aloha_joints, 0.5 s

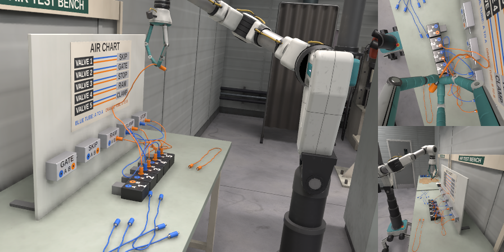R joints 112 49 -86 88 107 -108 86, 592 -307 466, 1 8 -100, 73 -68 -5, 1, tips 0 -11 198, 1 1 199, -8 5 198. Torso joints 484. Base. Camera 153 1034 607, 21 -94 -26, -97 -23 7
[1.952, 0.860, -1.495, 1.537, 1.875, -1.877, 1.499, 0.01, 0.000, -0.011, 0.198, 0.001, 0.001, 0.199, -0.008, 0.005, 0.198, 0.484, 0.000, 0.000, 0.000]

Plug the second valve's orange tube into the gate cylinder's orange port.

[1.990, 0.615, -1.514, 1.449, 1.861, -1.796, 1.192, 0.00, 0.000, -0.006, 0.197, -0.006, -0.004, 0.196, -0.003, 0.002, 0.197, 0.485, 0.000, 0.000, 0.000]
